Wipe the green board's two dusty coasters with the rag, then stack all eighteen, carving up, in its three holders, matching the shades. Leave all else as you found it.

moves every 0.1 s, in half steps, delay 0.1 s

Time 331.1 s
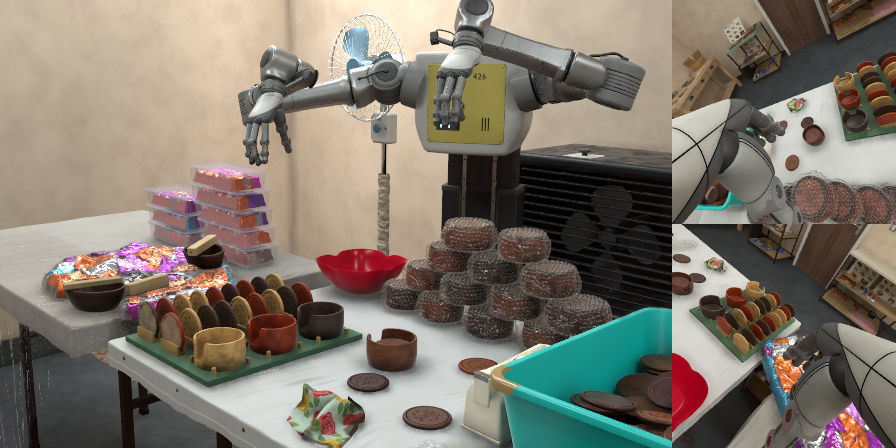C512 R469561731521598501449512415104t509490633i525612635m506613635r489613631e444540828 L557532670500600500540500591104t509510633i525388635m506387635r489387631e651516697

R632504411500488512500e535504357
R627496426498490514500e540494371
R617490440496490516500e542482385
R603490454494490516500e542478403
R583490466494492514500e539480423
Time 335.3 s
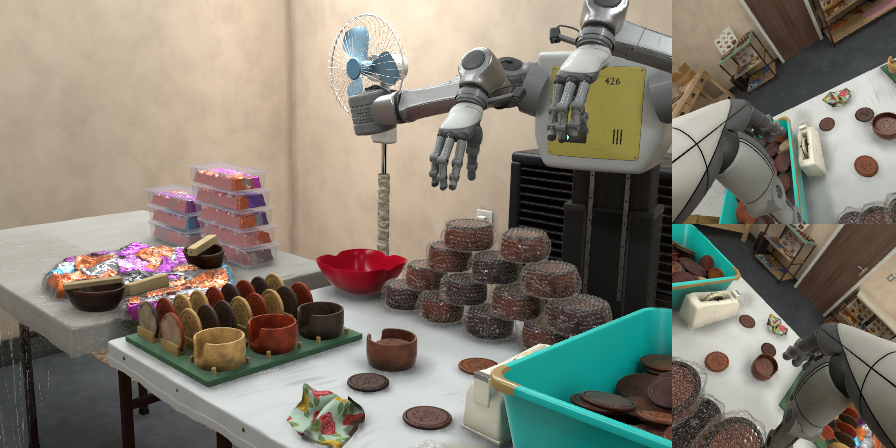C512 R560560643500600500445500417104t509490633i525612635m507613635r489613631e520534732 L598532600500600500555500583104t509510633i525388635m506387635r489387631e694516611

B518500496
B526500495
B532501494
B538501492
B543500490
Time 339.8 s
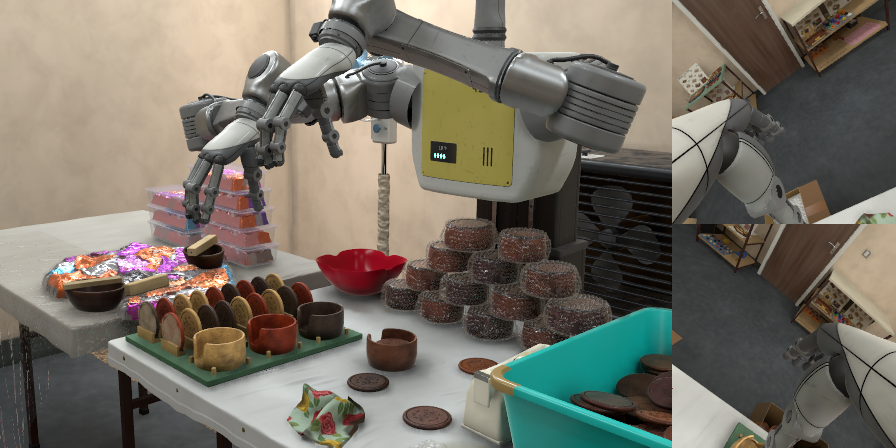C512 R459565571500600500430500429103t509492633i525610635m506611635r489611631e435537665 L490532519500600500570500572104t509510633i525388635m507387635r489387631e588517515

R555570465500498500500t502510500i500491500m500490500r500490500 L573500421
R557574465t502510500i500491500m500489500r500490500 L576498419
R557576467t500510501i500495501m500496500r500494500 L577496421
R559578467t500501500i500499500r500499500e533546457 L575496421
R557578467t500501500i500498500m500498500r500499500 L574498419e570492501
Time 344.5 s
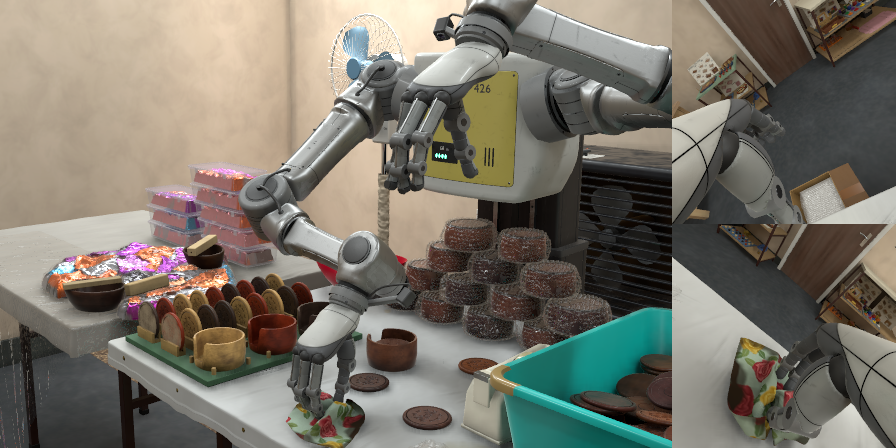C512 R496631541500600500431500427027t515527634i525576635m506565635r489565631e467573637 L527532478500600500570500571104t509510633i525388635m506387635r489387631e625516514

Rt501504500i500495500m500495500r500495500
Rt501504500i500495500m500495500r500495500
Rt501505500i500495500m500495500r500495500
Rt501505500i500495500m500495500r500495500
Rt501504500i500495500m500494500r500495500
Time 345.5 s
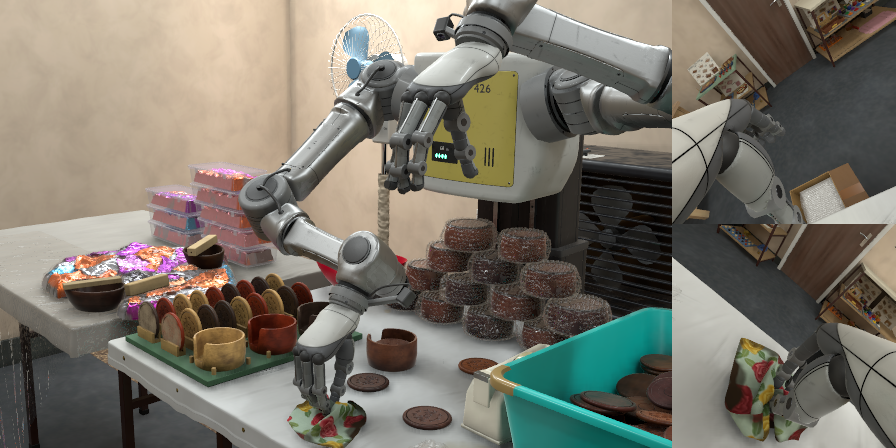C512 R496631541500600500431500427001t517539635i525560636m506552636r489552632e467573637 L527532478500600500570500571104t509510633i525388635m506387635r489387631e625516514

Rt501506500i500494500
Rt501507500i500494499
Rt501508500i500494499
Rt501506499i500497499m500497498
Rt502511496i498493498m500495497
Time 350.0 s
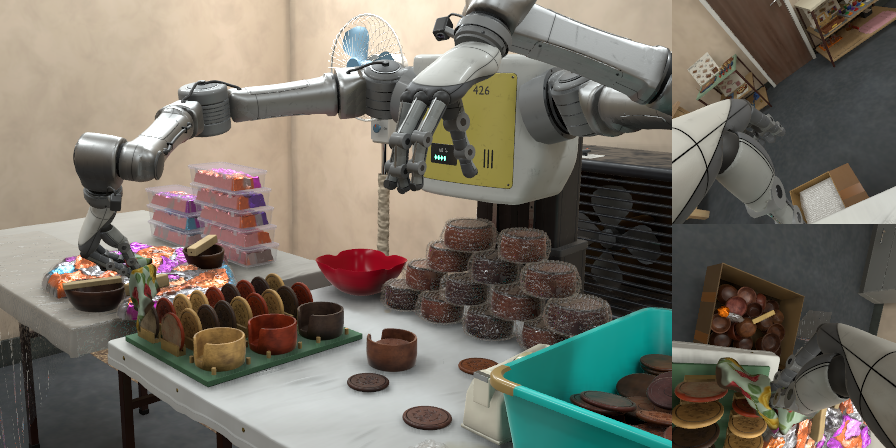C512 R403597612551573545417556503000t517542636i526554636m507553637r489552632e432528671 L526532478500600500570500571104t509510633i525388635m506387635r489387631e625516514

Rt502520493
Rt502520493
Rt502520493
Rt502520493
Rt502520493
Rt502520493
Rt502520493
R506500502500498498500t502520493
R524502500494490492500t502520493e500498504
R542502497486480486500t502520493
R552500497482476482500t502520493
R552502499482476482500t502520493
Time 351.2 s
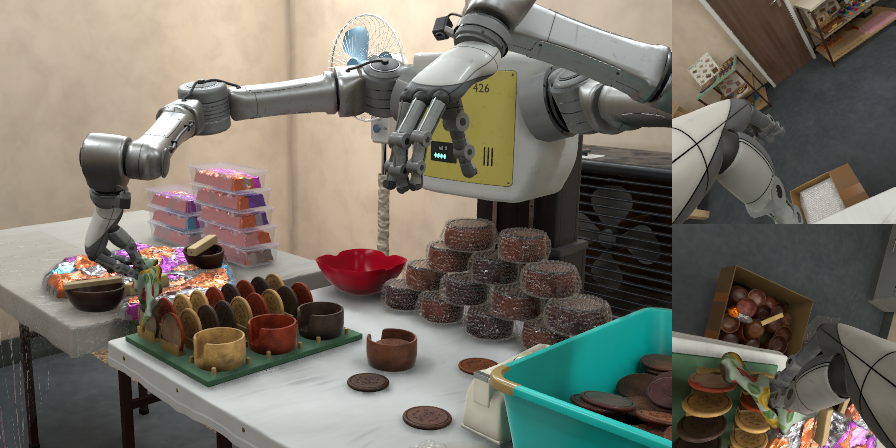C512 R409597612551573546421561491000t517542636i526554636m507553637r489552632e431527676 L526532478500600500570500571104t509510633i525388635m506387635r489387631e625516514

R554502497484474480500t502520493
R552504495484474480500t502520493
R552508495482476480500t502520493
R550514497482476482500t502520493
R540536495486480484500t502520493
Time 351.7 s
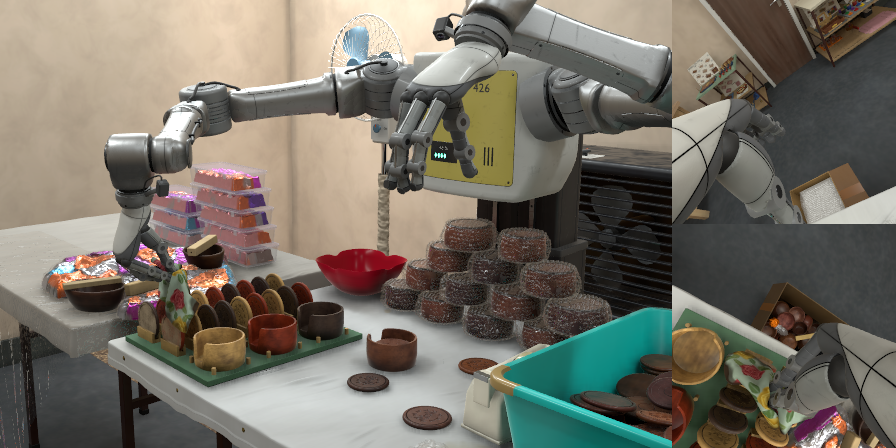C512 R423599610552571547438569464000t517542636i526554636m507553637r489552632e431530684 L526532478500600500570500571104t509510633i525388635m506387635r489387631e625516514

R522558490490486488500t502520493
R489556472494492492500t502520493
R461540461t502520493
R463538463t502520493
R478544476t502520493
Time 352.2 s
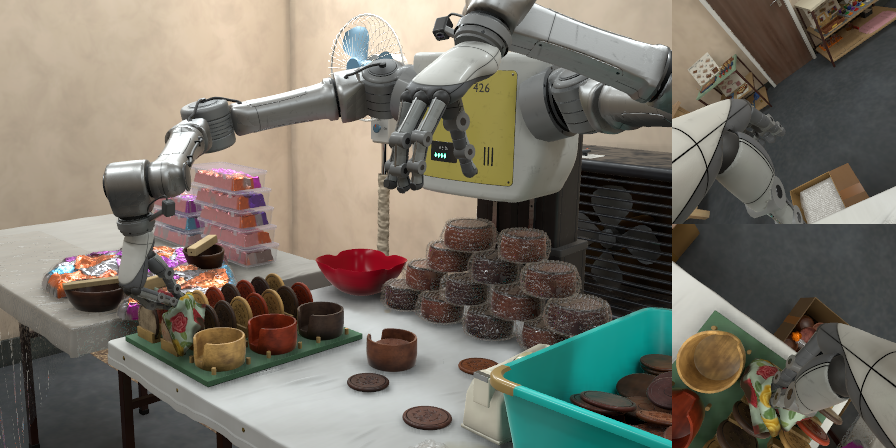C512 R422612603554570547448572454000t517542636i526554636m507553637r489552632e434539674 L526532478500600500570500571104t509510633i525388635m506387635r489387631e625516514

R496550488t502520493e513524470
R508550496t502520493
R514548498t502520493
R514540498t502520493
R510504500t502520493 L500498502
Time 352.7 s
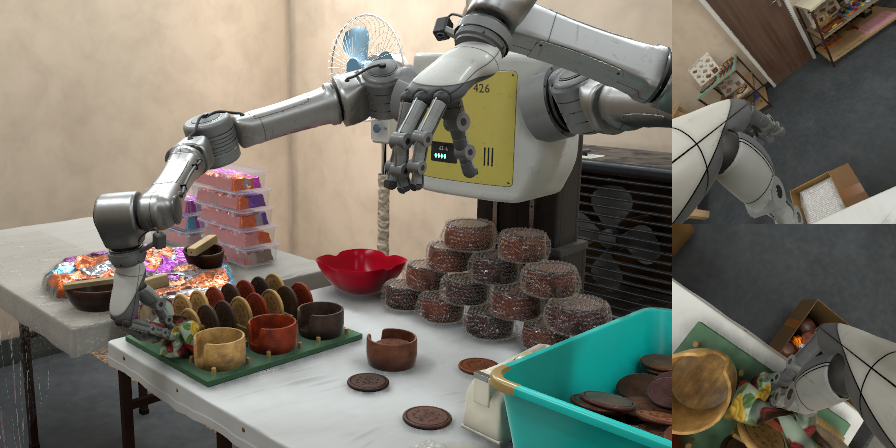C512 R422625600553570547447571454000t517543636i526554636m507554637r489552632e436545669 L526532478500600500570500571104t509510633i525388635m506387635r489387631e625516514

R508472506t502519493
R506478508t502519493
R502506508t502519493
R502528506t502519493
R502530506t502519493
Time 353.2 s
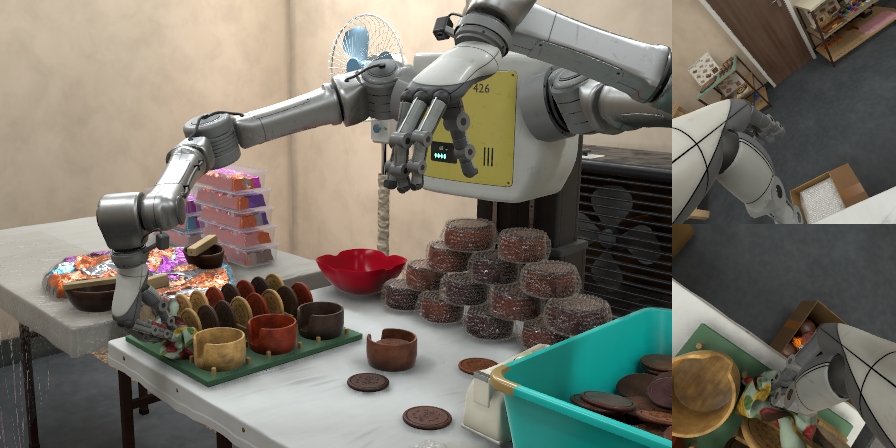C512 R422624599553571547447571453000t517543635i526554636m507554637r489552632e436545669 L527532478500600500570500572104t509510633i525388635m506387635r489387631e625516514

R502494508t502519493
R504458510t502519493
R504470510t502519493
R502506508t502519494
R500534506t502519494
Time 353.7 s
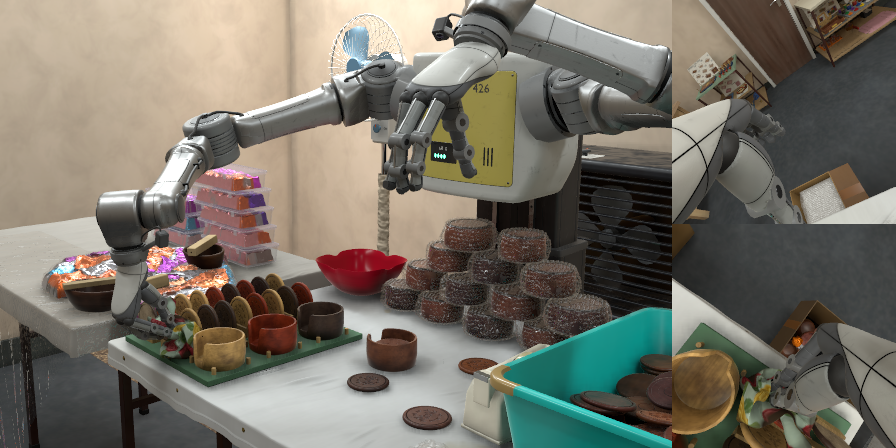C512 R422622600553571547447571453000t517543635i526555636m507554636r489552632e436544671 L526532478500600500570500571104t509510633i525388635m506387635r489387631e625516514

R500534508t502519493
R500492510t502519493e498492500
R502454512t502519493
R502470512t502519493
R500512508t502518493
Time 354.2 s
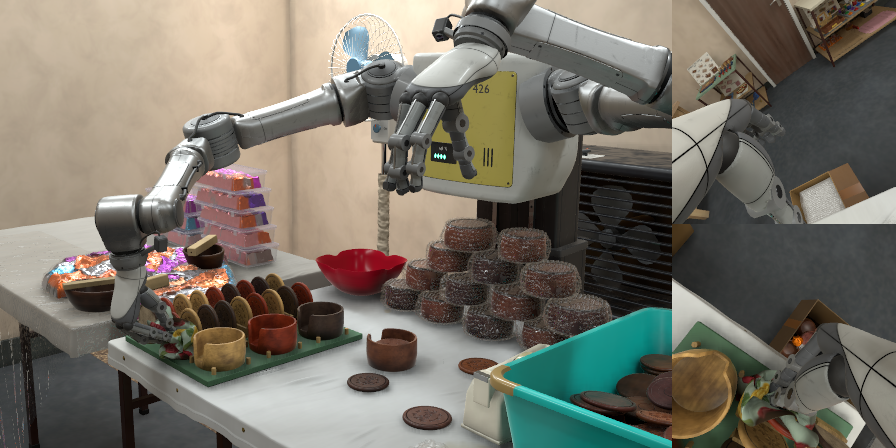C512 R422622601553571547447571453000t517544635i526555636m507554637r489552632e435543672 L526532478500600500570500571104t509510633i525388635m506387635r489387631e625516514

R498538508t502518493
R498536508t502519493
R500494510t502519494
R502454512t502519494
R500470512t502519493
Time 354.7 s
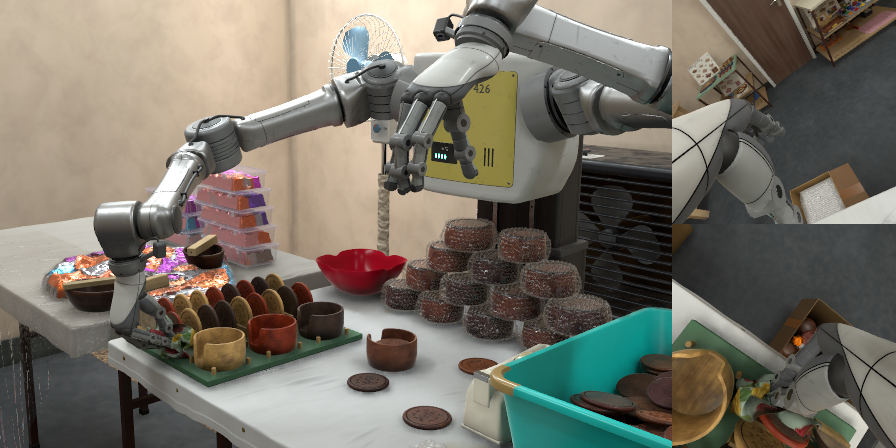C512 R421624601553570547447571454000t517543635i526555636m507554637r489552632e435544672 L526533477500600500570500571104t509510633i525388635m506387635r489387631e625516514

R498512510t502518493
R498538508t502518493
R498536508t502519493
R498496512t502519493
R502456512t502519494e492474514
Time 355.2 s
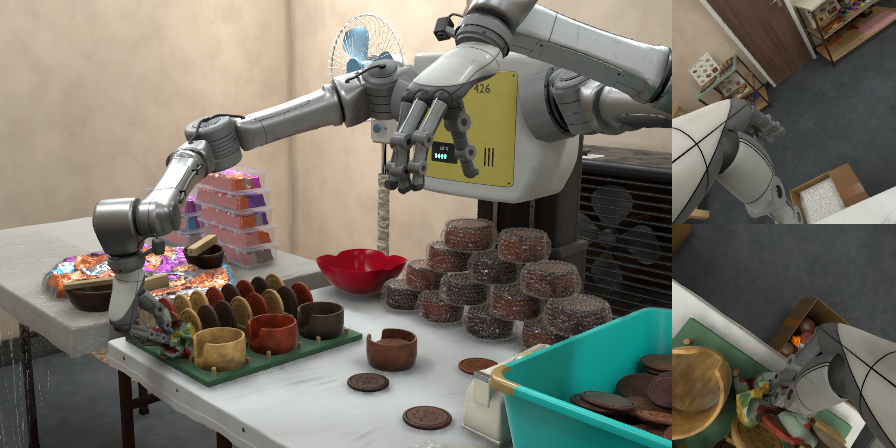C512 R420627602553570547447571454000t517543635i526555636m507554636r489552632e436545671 L527533477500600500570500572104t509510633i525388635m506387635r489387631e625516514

R500472512t502519494e494480504
R498512510t502519493e504506492
R498532508t502518493
R498534508t502518493
R500520508t502518493
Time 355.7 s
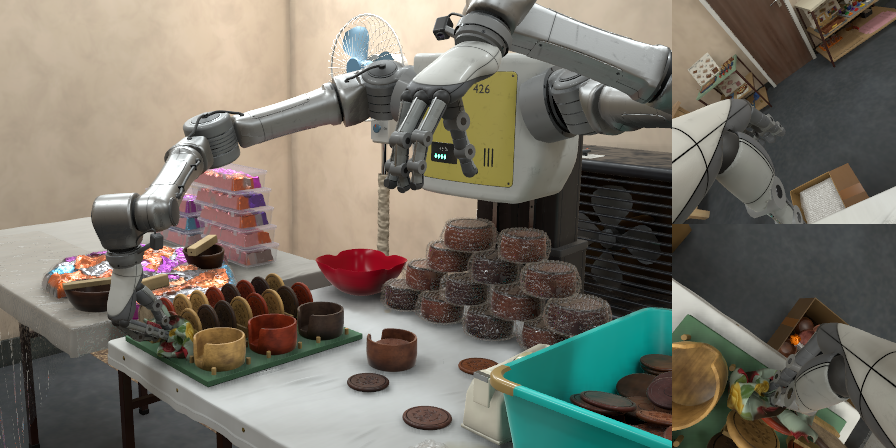C512 R419626603553570547447571453000t517543635i526555636m507554637r489552632e435545672 L526532478500600500570500571104t509510633i525388635m506387635r489387631e625516514

Rt502519493
Rt502519493
Rt502519494
Rt502519494
Rt502519493
Rt502518493
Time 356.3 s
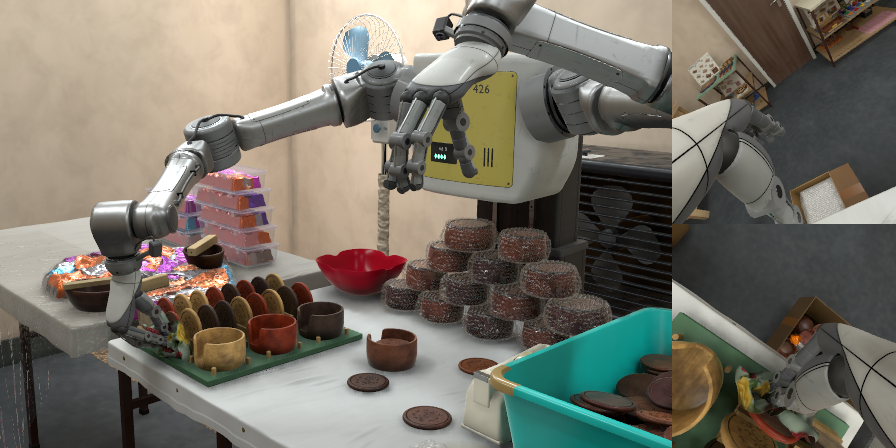C512 R419627604553571547447571453000t517544635i526555636m507554637r489552632e435545672 L526532478500600500570500571104t509510633i525388635m506387635r489387631e625516514

Rt502518493
Rt502518493
Rt502519493
R504494506t502519494
R506468506t502519494
R506452508t502519493
R502480510t502518493
R500518508t502518493r500498499
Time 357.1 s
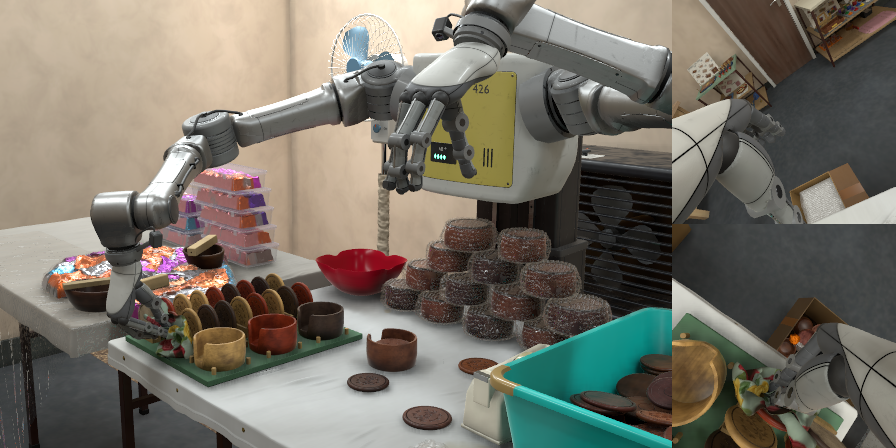C512 R419621604553571547447571453000t517544635i526555636m507554637r489552632e434542674 L526532478500600500570500571104t509510633i525388635m506387635r489387631e625516514

R498540508t502518493
R498534508t502518493
R502488510t502518493
R504458512t502519494
R500480512t502519494
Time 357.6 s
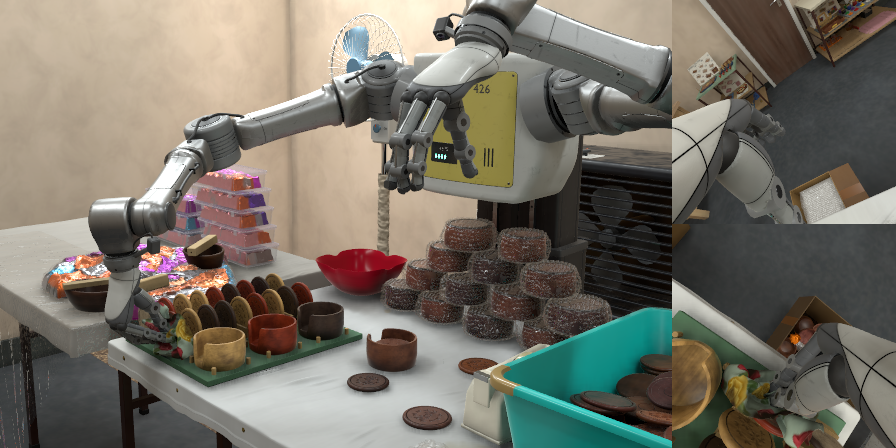C512 R418623605553570547447571454000t517543635i526555636m507554636r489550631e434543675 L526533478500600500570500571104t509510633i525388635m506387635r489387631e625516514

R498518510t502519494
R498538508t502518493
R500532508t502518493
R502490510t502518493
R504460512t502519493e492474510
